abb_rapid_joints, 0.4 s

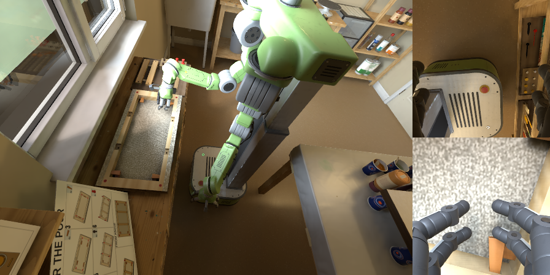R joints -13 -27 53 85 141 120 -135, 458 -105 817, 23 8 -97, 30 -95 0, 25, tips 18 -20 147, 18 20 146, -18 21 147, -18 -20 147. L joints 66 -35 18 87 156 83 -96, 148 348 572, 0 0 -100, 99 -11 0, 126, tips 18 74 147, 18 -74 147, -18 -74 147, -18 74 147. Torso joints 684. Base. Camera 276 654 1636, -9 -57 -82, -99 -5 14
T_ROB_R: MoveAbsJ [-13.0,-27.0,53.2,84.8,140.6,119.7,-135.0], vmax, fine, tool0;
T_ROB_R: g_MoveTo 24.7;
T_ROB_R: Set_thumb [18.4,-20.5,146.8];
T_ROB_R: Set_index [18.4,20.2,146.4];
T_ROB_R: Set_middle [-18.4,21.0,146.5];
T_ROB_R: Set_ring [-18.4,-20.3,146.7];
T_ROB_L: MoveAbsJ [65.9,-35.0,18.3,86.8,156.1,83.1,-96.3], vmax, fine, tool0;
T_ROB_L: g_MoveTo 126.1;
T_ROB_L: Set_thumb [18.4,74.0,146.6];
T_ROB_L: Set_index [18.4,-74.1,146.5];
T_ROB_L: Set_middle [-18.4,-74.1,146.5];
T_ROB_L: Set_ring [-18.4,74.1,146.5];
Set_torso [683.8];
Set_base [0.0,0.0,0.0];

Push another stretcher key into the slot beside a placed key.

T_ROB_R: MoveAbsJ [-11.7,-29.6,54.2,86.9,140.4,120.5,-136.6], vmax, fine, tool0;
T_ROB_R: g_MoveTo 24.3;
T_ROB_R: Set_thumb [18.4,-20.3,147.1];
T_ROB_R: Set_index [18.4,19.5,146.9];
T_ROB_R: Set_middle [-18.4,20.6,146.4];
T_ROB_R: Set_ring [-18.4,-20.5,146.2];
Set_base [0.0,-0.2,0.0];
